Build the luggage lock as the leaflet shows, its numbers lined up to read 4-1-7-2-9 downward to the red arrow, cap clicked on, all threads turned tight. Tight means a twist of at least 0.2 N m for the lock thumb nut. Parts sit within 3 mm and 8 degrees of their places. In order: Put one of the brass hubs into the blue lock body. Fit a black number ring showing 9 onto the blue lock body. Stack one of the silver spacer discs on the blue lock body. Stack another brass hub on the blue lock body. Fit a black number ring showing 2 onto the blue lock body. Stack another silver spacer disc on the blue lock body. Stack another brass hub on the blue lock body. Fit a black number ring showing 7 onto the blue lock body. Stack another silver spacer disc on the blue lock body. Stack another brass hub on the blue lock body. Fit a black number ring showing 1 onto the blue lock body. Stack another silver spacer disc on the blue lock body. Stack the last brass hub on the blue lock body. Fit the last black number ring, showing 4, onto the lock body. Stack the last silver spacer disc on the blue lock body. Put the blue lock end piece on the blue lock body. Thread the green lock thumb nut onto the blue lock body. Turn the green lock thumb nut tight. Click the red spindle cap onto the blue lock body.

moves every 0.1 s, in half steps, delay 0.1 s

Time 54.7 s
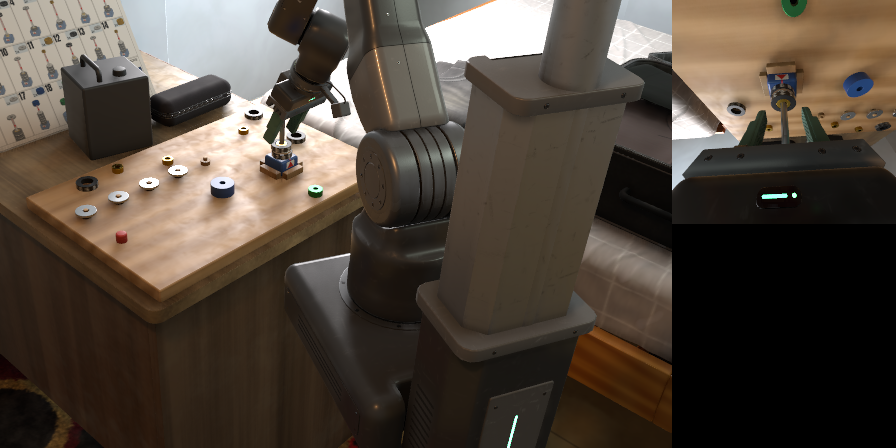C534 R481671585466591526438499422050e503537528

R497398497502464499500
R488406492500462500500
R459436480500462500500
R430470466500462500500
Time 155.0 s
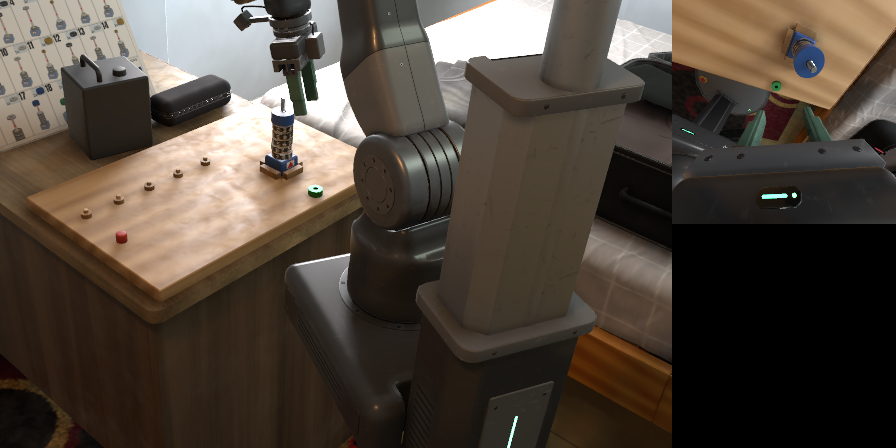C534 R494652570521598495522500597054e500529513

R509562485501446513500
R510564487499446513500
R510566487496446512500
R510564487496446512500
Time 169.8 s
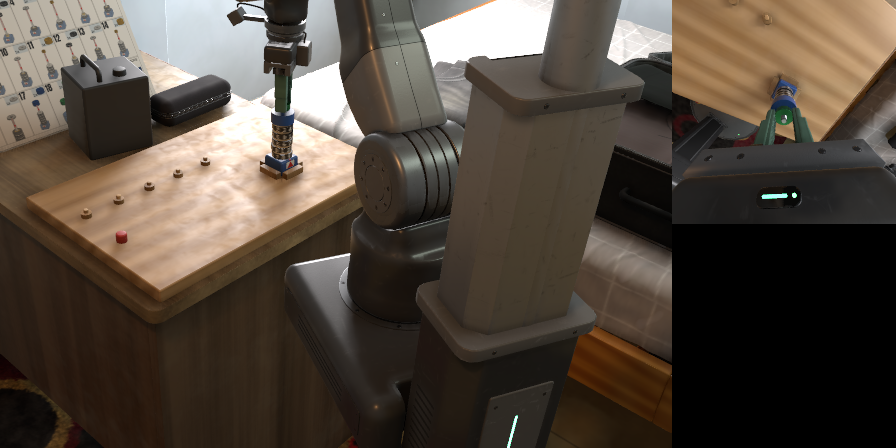C534 R482659584500600500526500596023e498535522

R500502500500604500500
R499502498502606499500
R499502498502606499500
R500502500500606500500
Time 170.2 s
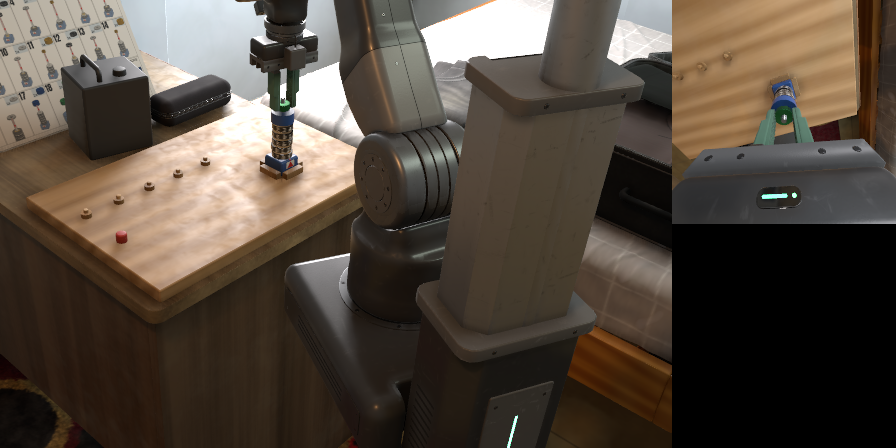C534 R482659584500600500587500550023e498535522

R500502500500606500500
R502502499500606500500
R501502497502604499500
R499502498500604500500
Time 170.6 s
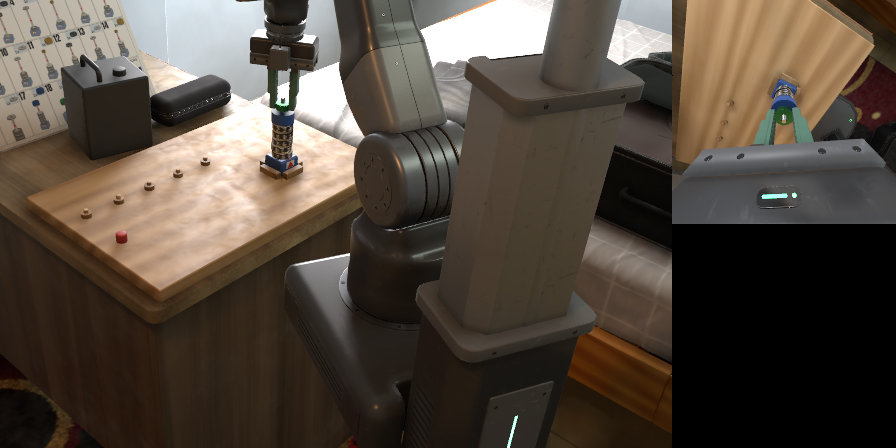C534 R482659584500600500596500474023e498535522

R500502500500606500500
R500502500500606500500
R499502498500606500500
R499502498500606500500
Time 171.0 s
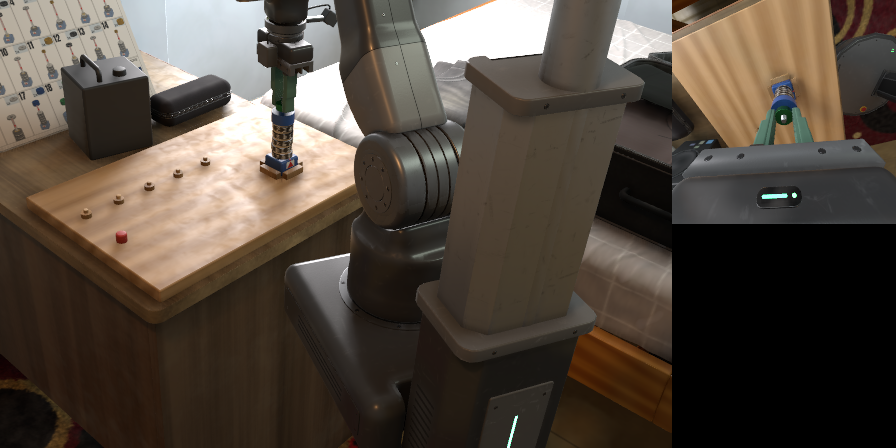C534 R482659584500600500550500413023e498535522

R501502497500604500500
R500500500500604500500
R500500500500606500500
R499502498500606500500
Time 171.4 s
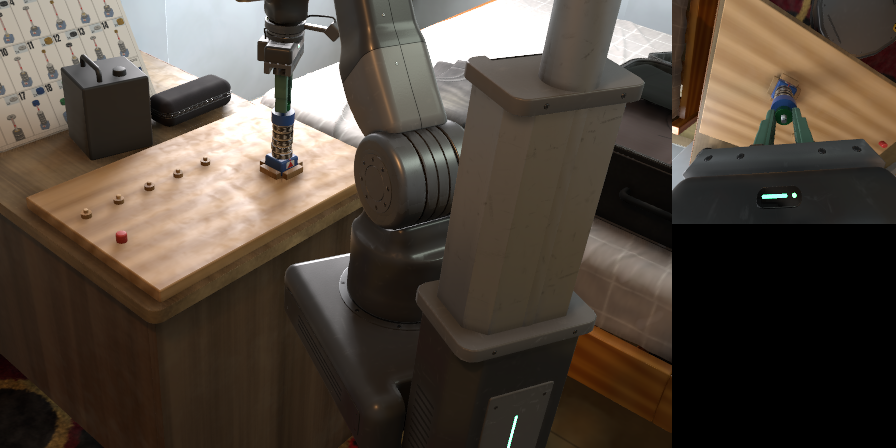C534 R482659584500600500474500403023e498535522

R499502498500598500500
R499500498500562500500
hold
R499500498500504500500
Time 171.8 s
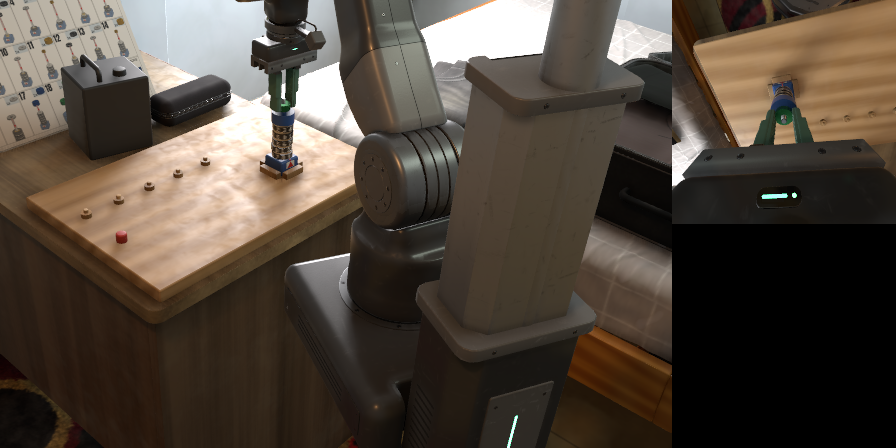C534 R482659584500600500426500432023e498535522

hold
hold
R501500497500500500514
hold
hold
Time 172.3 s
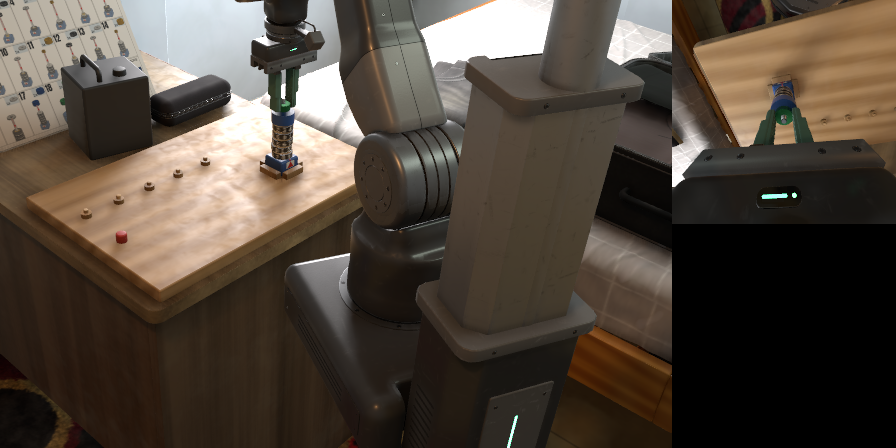C534 R482659584500600500426500433023e498535522

hold
R500502500500492500500
R500502500500456500500
R499502498500418500500
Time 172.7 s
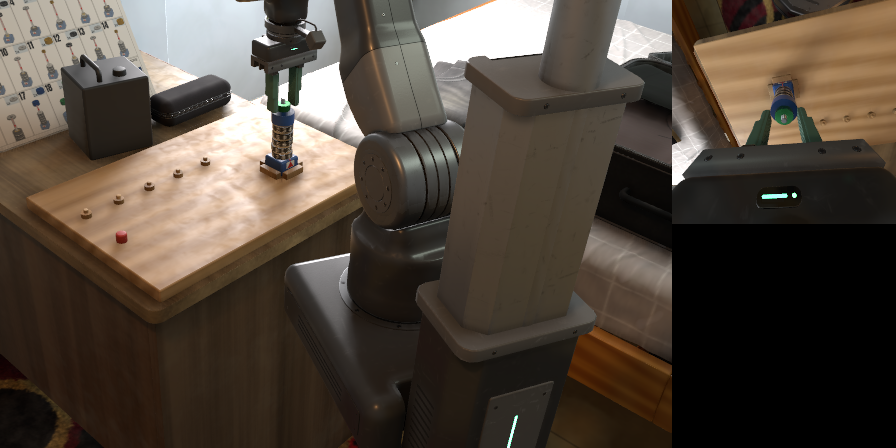C534 R482659585500600500430500428037e498535522

R499502498500398500500
R499502498500394500500
R501502497500394500500
R501500497500396500500
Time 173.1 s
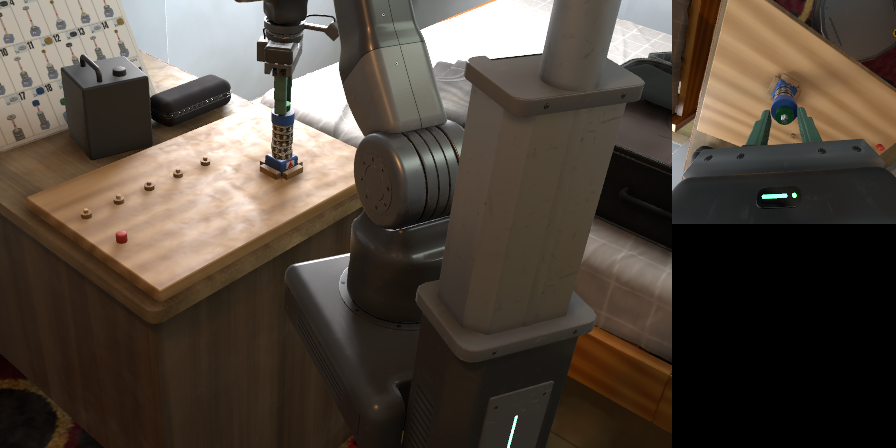C534 R482659584500600500497500400037e498535522

R500500500500396500500
R500502500500394500500
R499502498498394501500
R501500497498396501500
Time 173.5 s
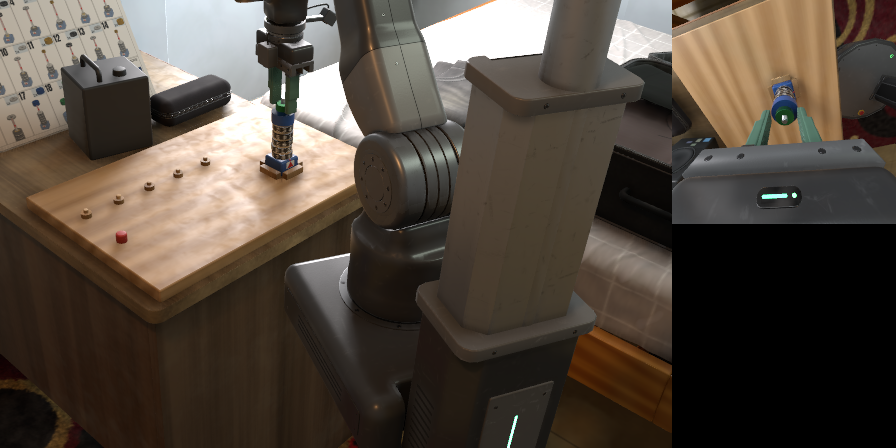C534 R482659584500600500569500427037e498535522

R501500497500396500500
R501502497500394500500
R499502498500394500500
R500502500500396500500
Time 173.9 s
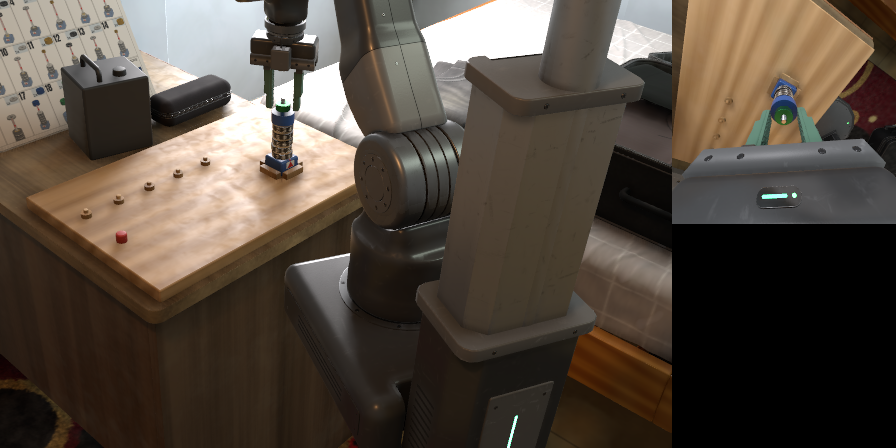C534 R482659584500600500600500507037e498535522

R499502498500396500500
R499502498500394500500
R499500498500394500500
R500500500500394500500
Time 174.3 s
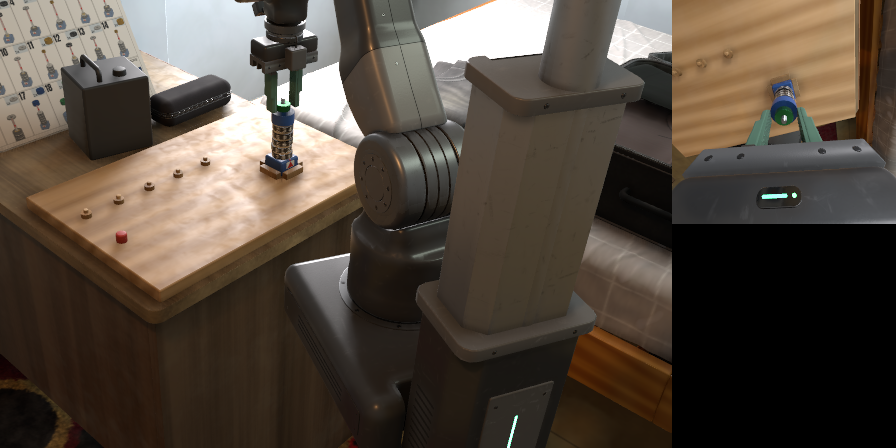C534 R482659584500600500573500569037e498535522

R500500500500396500500
R501502497500396500500
R501502497500394500500
R499502498500394500500
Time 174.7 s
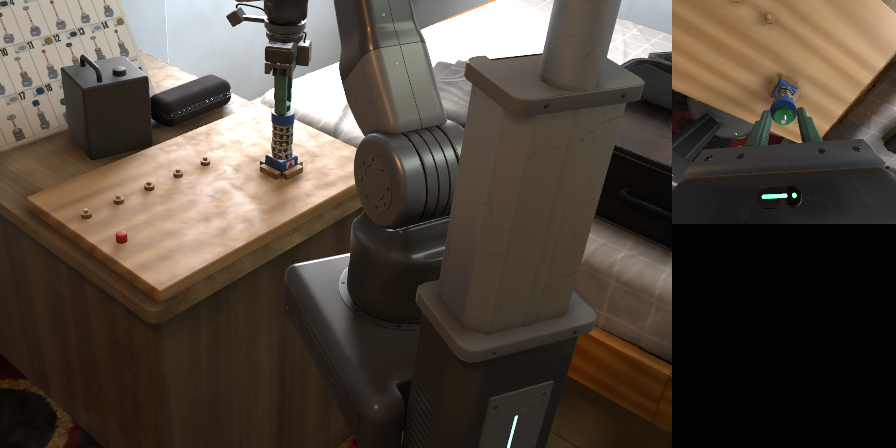C534 R482659584500600500493500600037e498535522

R499502498500396500500
R499502498500396500500
R501500497501394502500
R500500500501394502500
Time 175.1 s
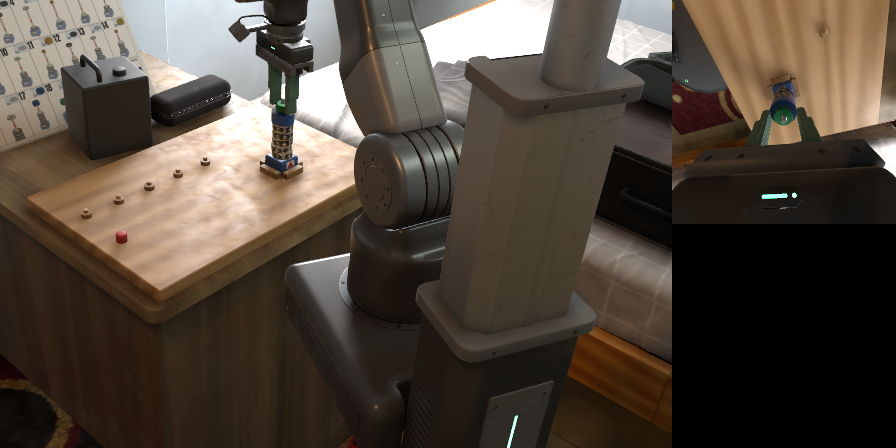C534 R482659584500600500432500573037e498535522

R500500500500394500500
R499502498500402500500
R501502497500438500500
hold
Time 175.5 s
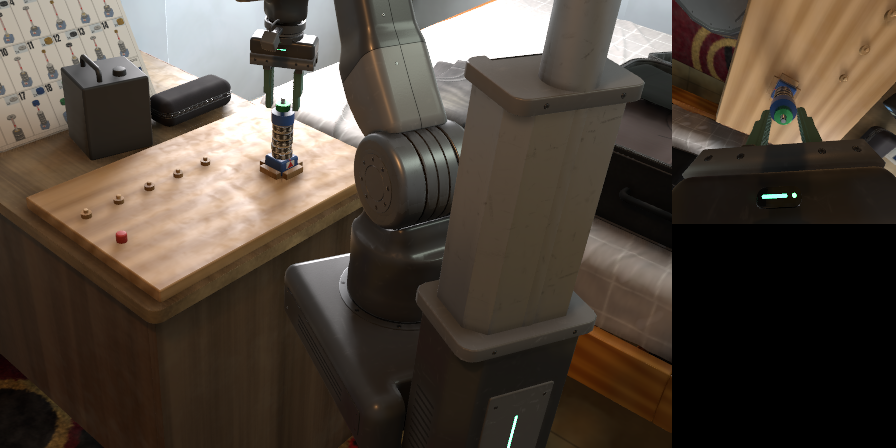C534 R482659584500600500400500509037e498535522

hold
hold
R499502498500500500463
hold
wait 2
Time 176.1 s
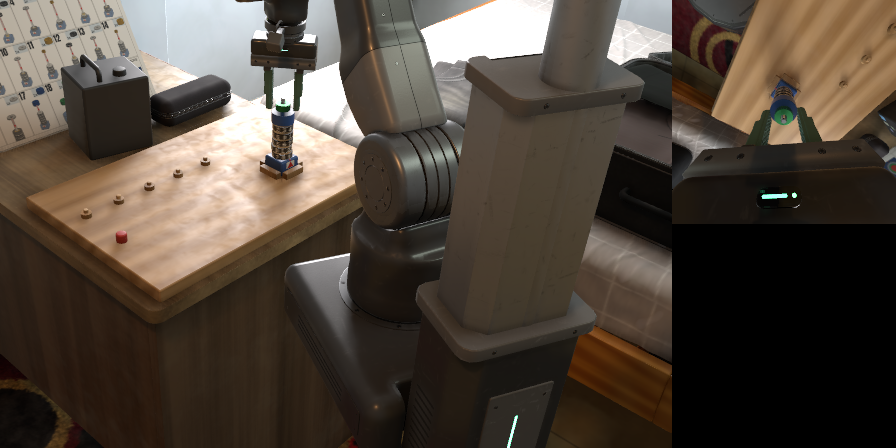C534 R482659584500600500400500505037e498535522

hold
hold
R499500498500524500500
R499500498500566500500
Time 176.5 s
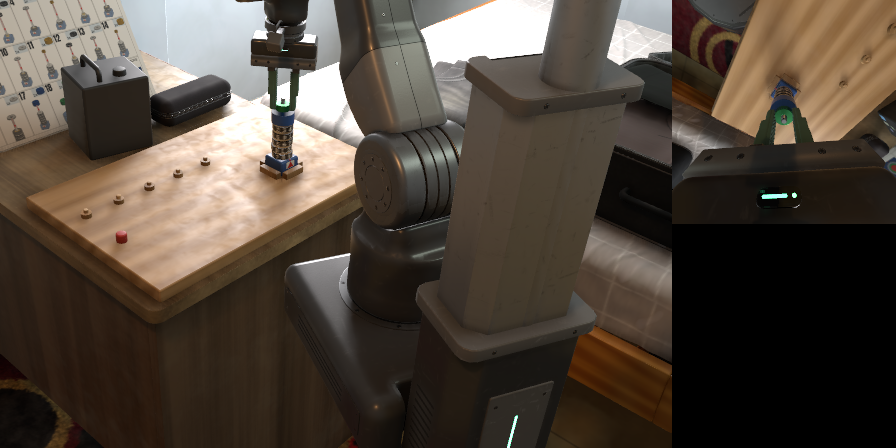C534 R482659584500600500400500507023e498535522

R499500498500594500500
R499500498500604500500
R499500498500606500500
R499500498500606500500
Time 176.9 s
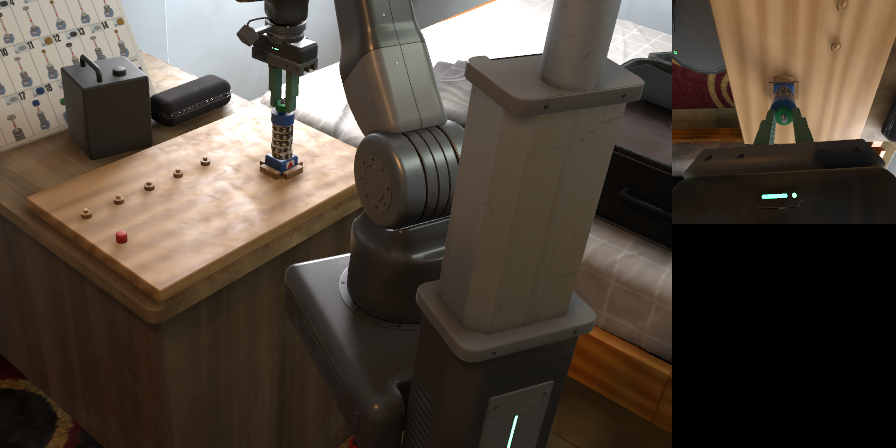C534 R482659584500600500427500569023e498535522

R499500498500606500500
R500500500500606500500
R500500500500604500500
R499500498500604500500
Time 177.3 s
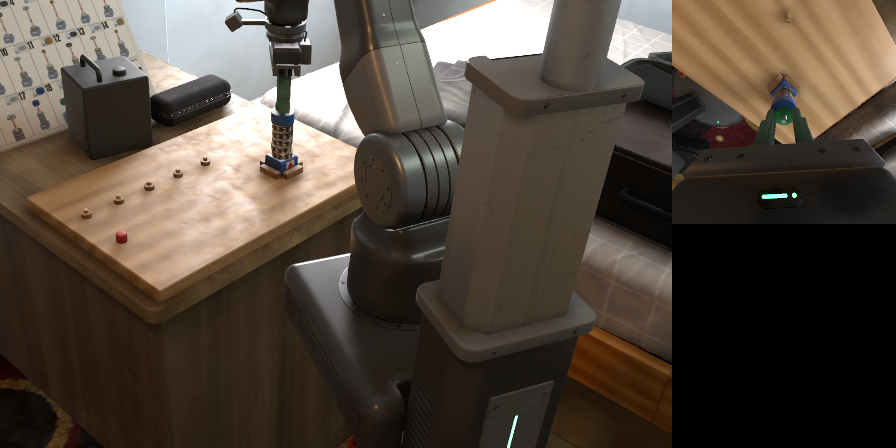C534 R482659584500600500497500600023e498535522

R499500498500606500500
R499500498500606500500
R499500498500606500500
R499500498500606500500
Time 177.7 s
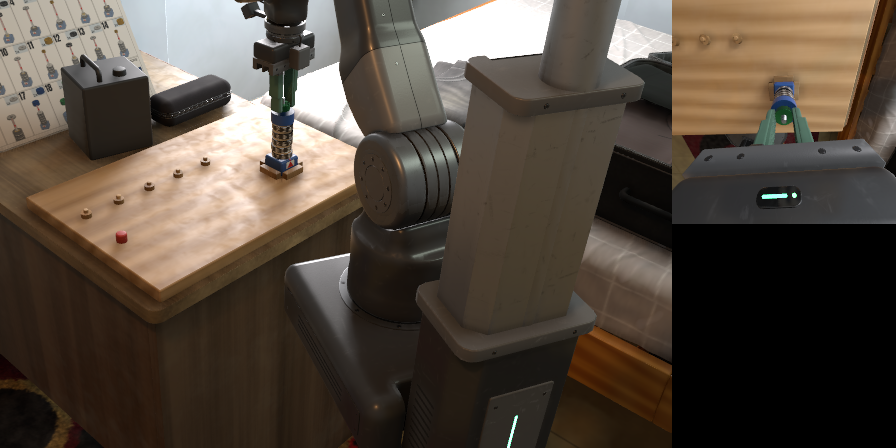C534 R482659584500600500575500566023e498535522

R501500497500606500500
R501500497500606500500
R500500500500606500500
R500500500500606500500
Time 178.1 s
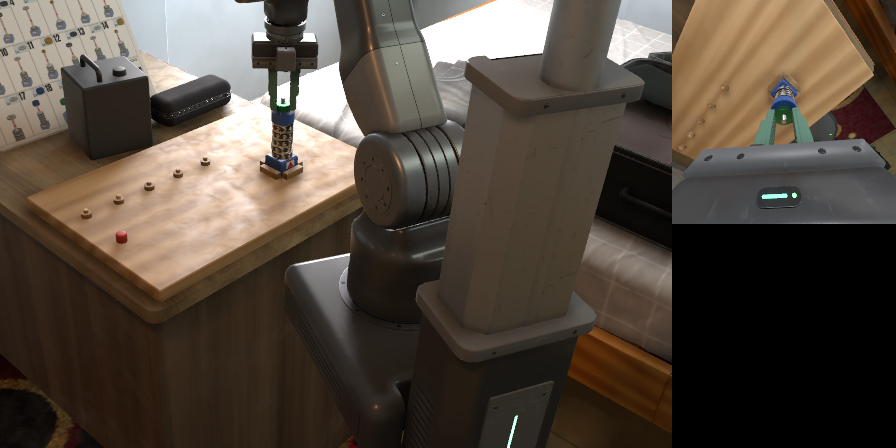C534 R482659584500600500600500503023e498535522

R499500498500604500500
R501502497500604500500
R499502498500606500500
R499500498500606500500
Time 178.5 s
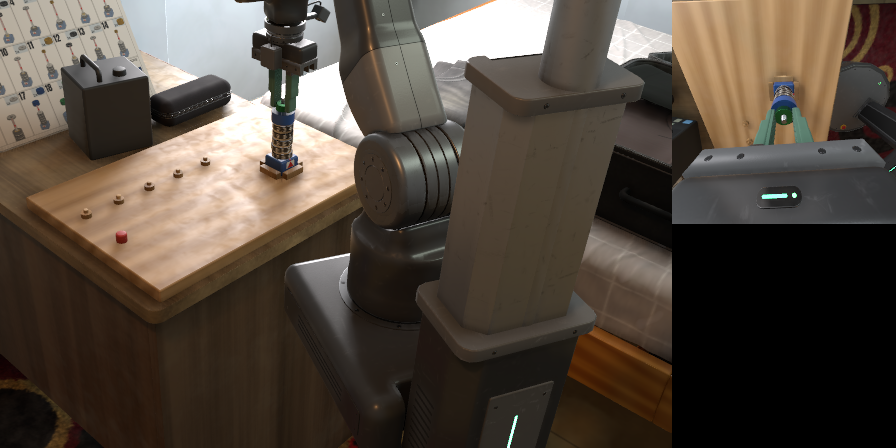C534 R482659584500600500573500431023e498535522

R499500498500606500500
R501500497500606500500
R499500498500606500500
R499500498500606500500
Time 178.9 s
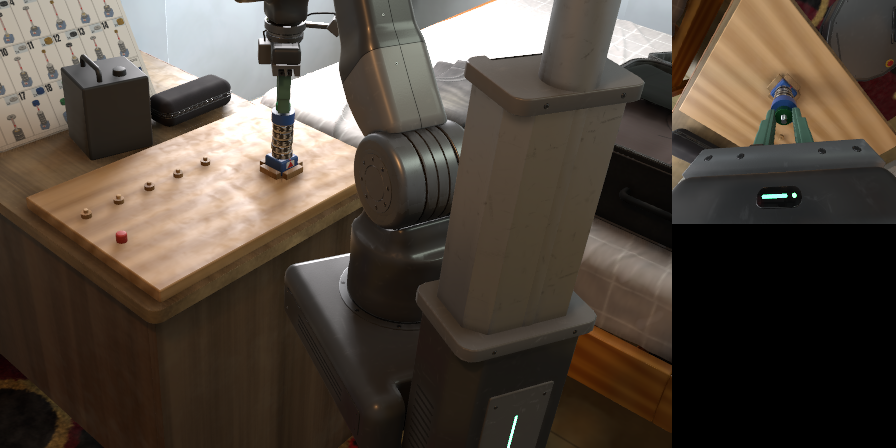C534 R482659584500600500502500400023e498535522

R499500498500606500500
R499500498502604499500
R499500498502582499500
R500500500500540500500
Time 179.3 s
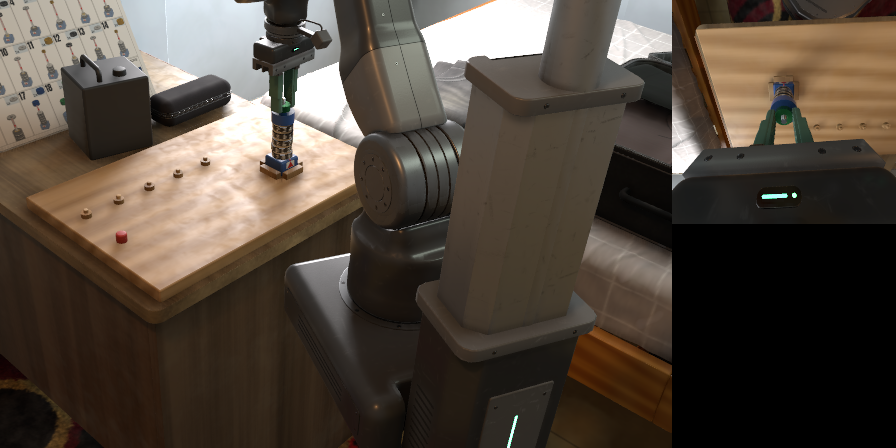C534 R482659584500600500433500426023e498535522

hold
hold
R501500497
R501500497503500501514
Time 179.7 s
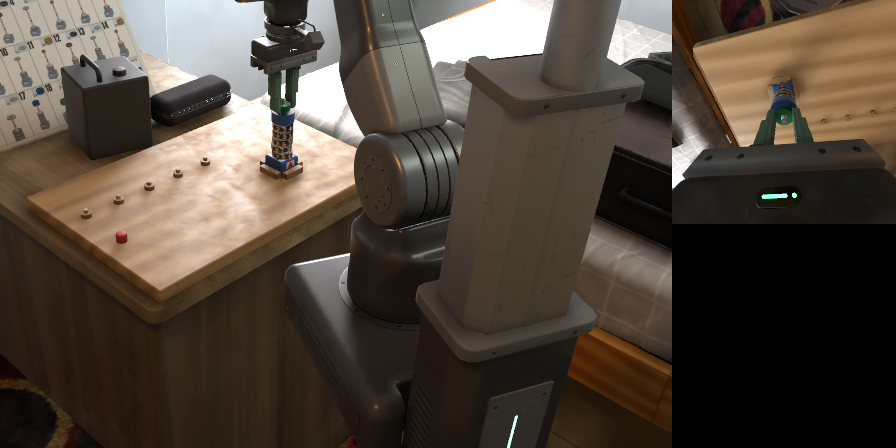C534 R482659585500600499426500433023e498535523

hold
R500500500500500500500
hold
hold
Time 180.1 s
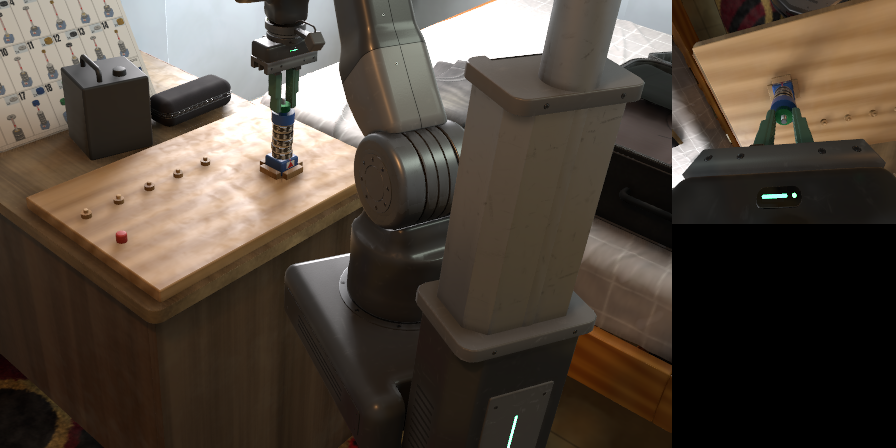C534 R482659585500600500426500433038e498535522

hold
R499502498500478500500
R499502498500436500500
R501502497500406500500
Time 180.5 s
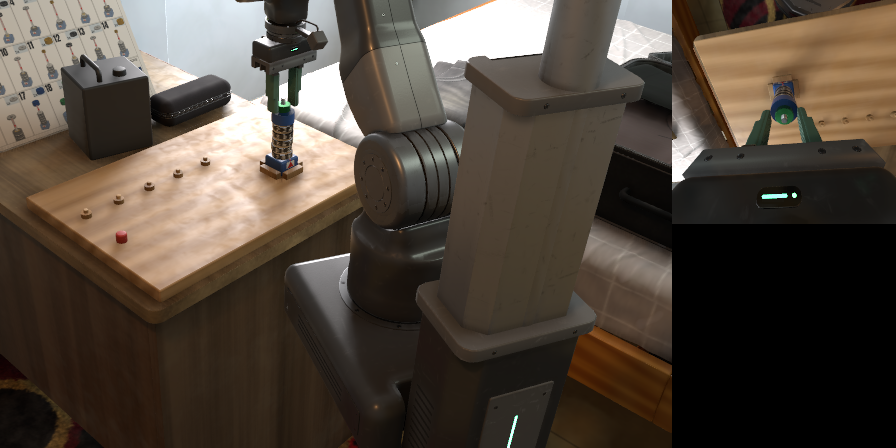C534 R482659585500600500435500424037e498535522

R501502497500396500500
R499500498500394500500
R499500498500394500500
R499502498500394500500
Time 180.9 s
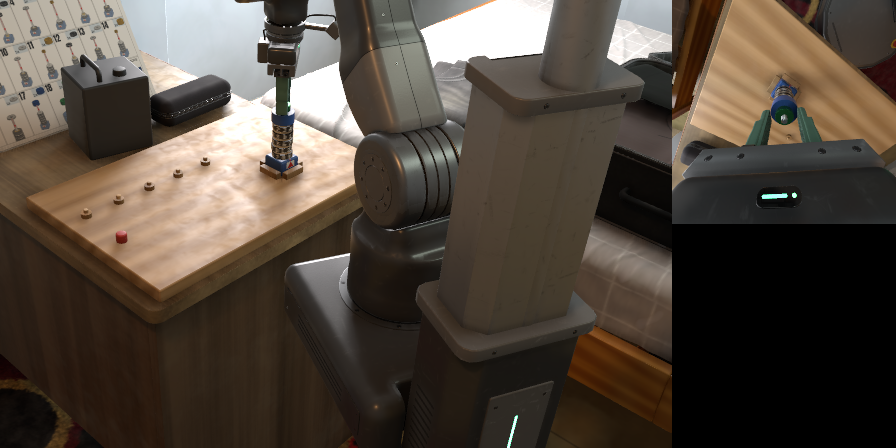C534 R482659584500600500506500400037e498535522

R501502497500394500500
R501502497500396500500
R500500500500396500500
R500500500500394500500
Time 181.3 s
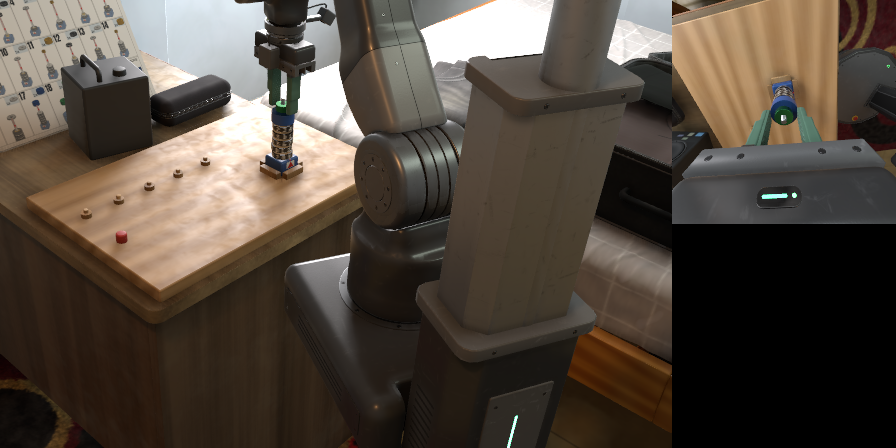C534 R482659584500600500575500434037e498535522

R499502498500394500500
R499502498500396500500
R499502498500396500500
R501500497500394500500
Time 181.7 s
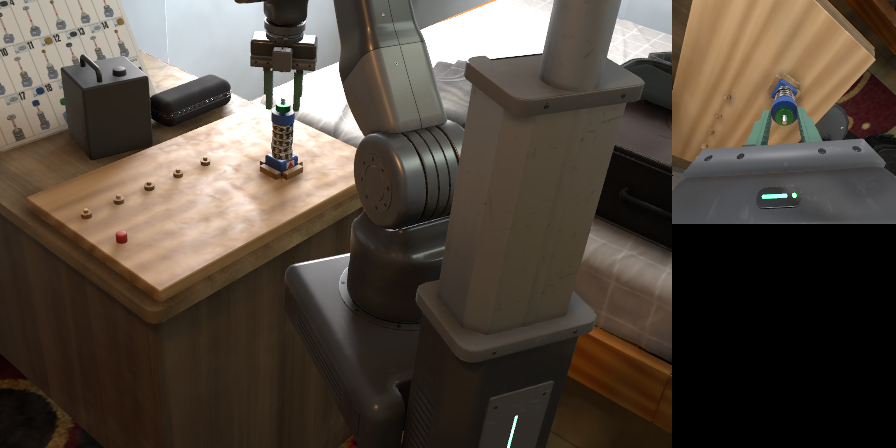C534 R482659584500600500600500506037e498535522

R501500497500394500500
R500502500500394500500
R500502500500396500500
R499502498500396500500
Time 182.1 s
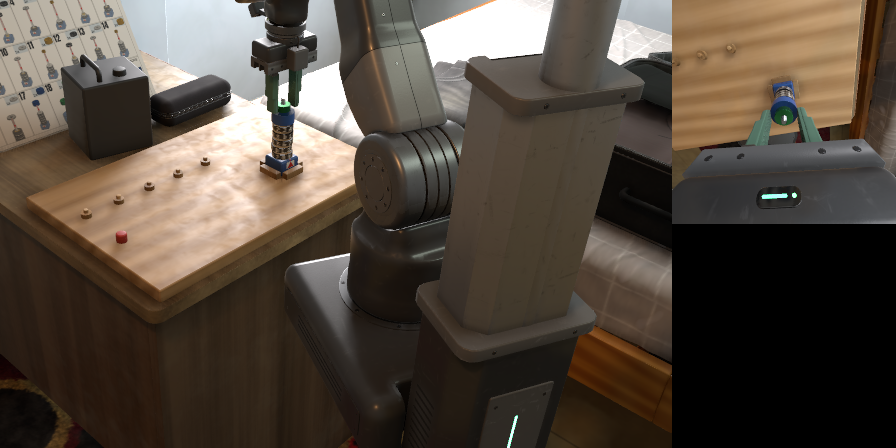C534 R482659585500600500566500575037e498535522

R501500497500394500500
R501500497500394500500
R500500500500396500500
R499502498500396500500
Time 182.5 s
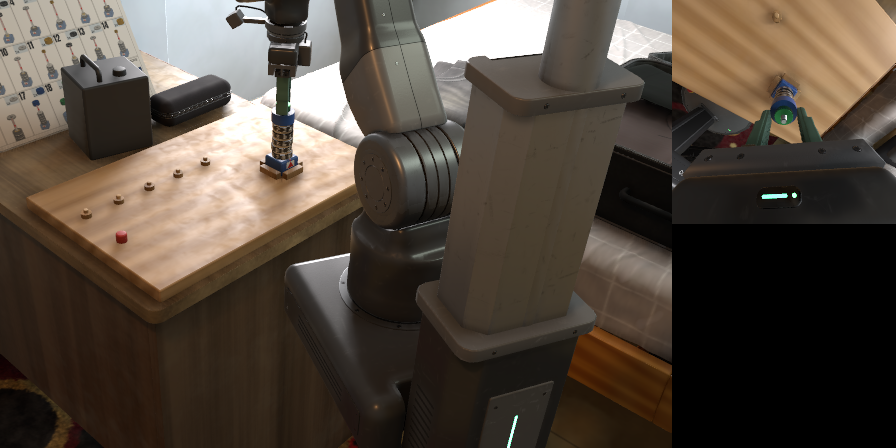C534 R482659584500600500494500600037e498535522

R499502498500394500500
R499502498500394500500
R500502500502394499500
R501502497501394502500
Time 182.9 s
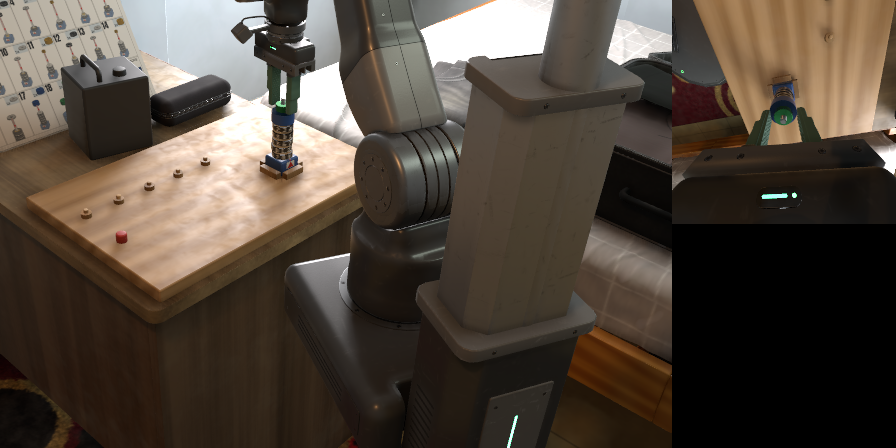C534 R482659585500600500425500566037e498535522

R501500497500396500500
R500500500500420500500
R499502498500460500500
hold
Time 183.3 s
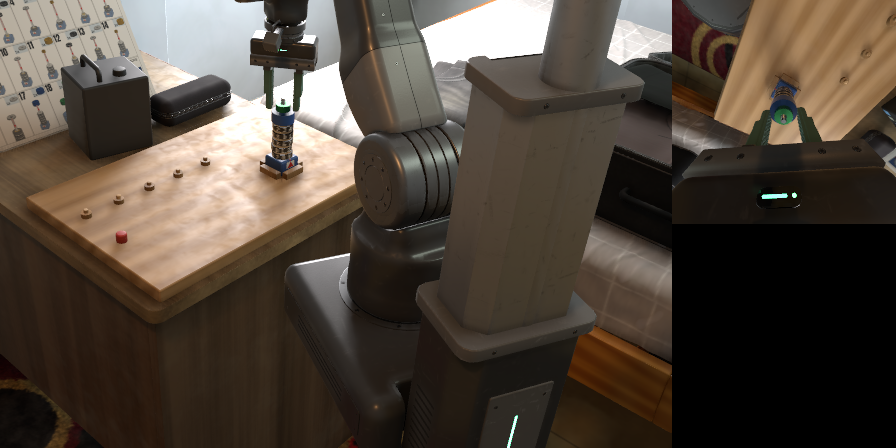C534 R482659585500600500400500507037e498535522

hold
hold
R500500500500500500463
hold
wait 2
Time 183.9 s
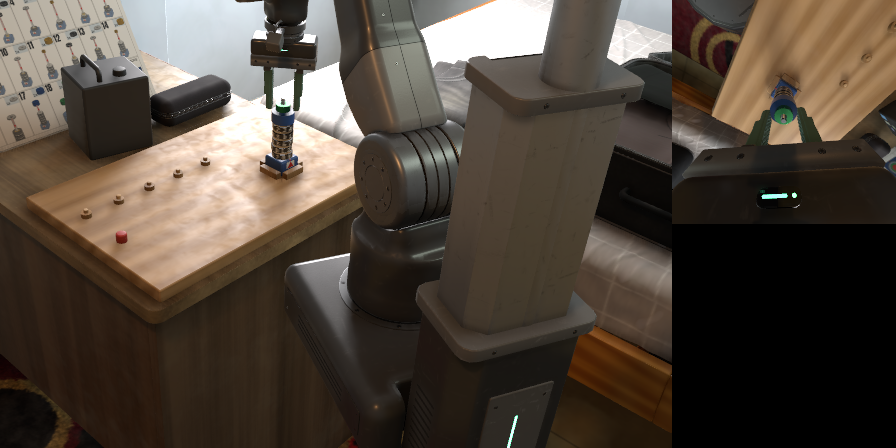C534 R482659585500600500400500505037e498535522

hold
hold
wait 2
R499502498500524500500
R499502498500566500500
